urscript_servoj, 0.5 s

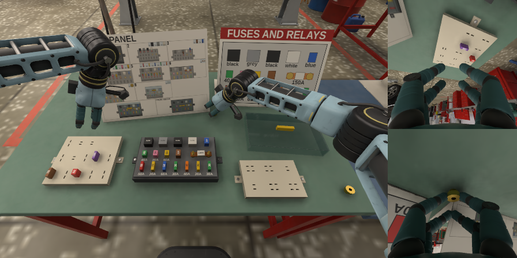R joints 77 27 -90 69 -102 49 95, 646 -79 27, 39 32 -86, -64 77 -1, 17, tips 19 -14 131, 19 19 131, -19 4 127, -19 -6 127. L joints 111 44 -115 95 -88 107 -114, 468 313 160, -17 47 -87, -94 -35 0, 25, tips 19 20 131, 19 -21 131, -19 -21 131, -19 20 131. Torso joints 700. Base. Head 0 52. Camera 130 0 544, 62 0 -79, 0 -100 0
servoj([1.3358, 0.4672, -1.5783, 1.2094, -1.7805, 0.8616, 1.6559]) # right
rq_move(216) # right
set_thumb([0.019, -0.014, 0.131]) # right
set_index([0.019, 0.019, 0.131]) # right
set_middle([-0.019, 0.004, 0.127]) # right
set_ring([-0.019, -0.006, 0.127]) # right
servoj([1.9311, 0.7675, -2.0003, 1.6550, -1.5335, 1.8601, -1.9905]) # left
rq_move(199) # left
set_thumb([0.019, 0.020, 0.131]) # left
set_index([0.019, -0.021, 0.131]) # left
set_middle([-0.019, -0.021, 0.131]) # left
set_ring([-0.019, 0.020, 0.131]) # left
set_torso([0.700])
set_base([0.000, 0.000, 0.0000])
set_head([-0.0006, 0.8992])

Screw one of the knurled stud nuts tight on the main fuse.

servoj([1.4379, 0.5111, -1.5335, 1.3060, -1.7387, 0.9851, 1.6795]) # right
rq_move(252) # right
set_thumb([0.019, 0.011, 0.118]) # right
set_index([0.019, -0.022, 0.107]) # right
set_middle([-0.019, -0.019, 0.111]) # right
set_ring([-0.019, 0.018, 0.111]) # right
servoj([1.9314, 0.7684, -2.0003, 1.6563, -1.5336, 1.8601, -1.9899]) # left
set_index([0.019, -0.020, 0.131]) # left
set_base([0.000, 0.000, -0.0004])
